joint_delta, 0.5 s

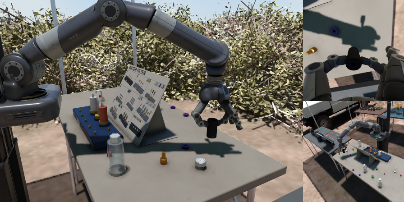R joints 18 55 3 64 -23 71 -28, 736 -201 125, 1 0 -100, 99 -12 1, 31, tips 0 -28 157, 30 101 174, 0 26 160, -30 101 174. Torso joints 853. Base. Camera 256 -973 518, 27 91 -31, 96 -29 -2

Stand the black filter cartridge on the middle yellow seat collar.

R479344515651489513472485t500515493i500497502m500475487r500495502 B500500500
